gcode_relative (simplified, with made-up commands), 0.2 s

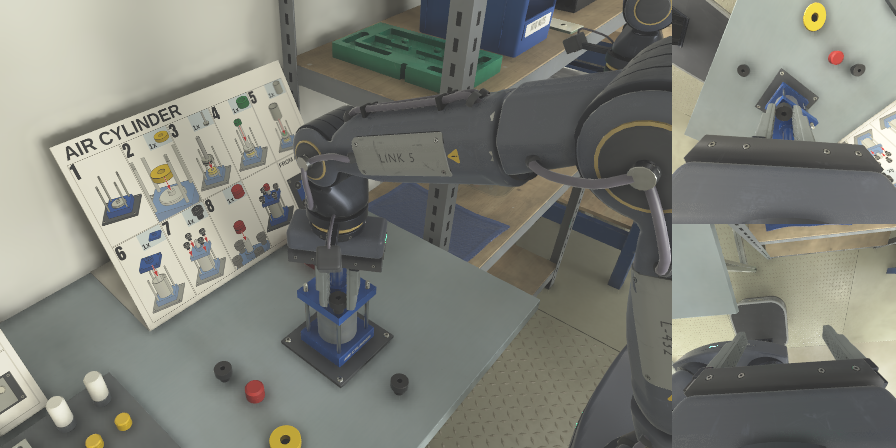R 329 -235 207, 0 0 -100, 0 -100 0, 110. L 471 224 138, 0 0 -100, 85 52 0, 24. Base. Camera 141 588 650, 53 -58 -62, -74 -67 -1

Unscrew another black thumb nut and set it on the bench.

T2 G91 G1 X-0.3 Y0.0 Z0.3 A-0.1 B0.0 C3.2 S38.8
